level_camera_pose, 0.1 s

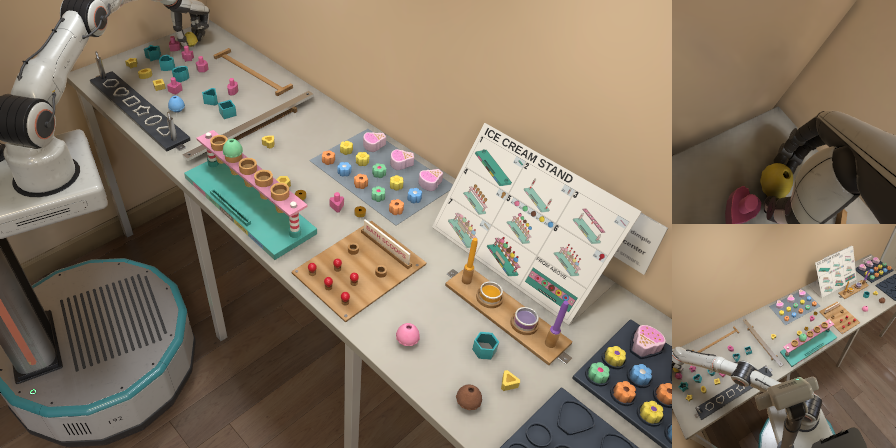R -532 1177 2155, 0 100 1, 48 0 88, 43, tips 22 31 176, 34 97 178, 9 93 178, -14 58 81, -31 59 73. Base. Camera 1204, 0 70 71, 100 0 0
R367794789500600501548500588043t500500500i500500500m500500500r500500500l500500500 B500500500

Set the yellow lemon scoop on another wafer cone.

R367792789500600501548500588028t501512498i500494499m500494498r500501499l500501499
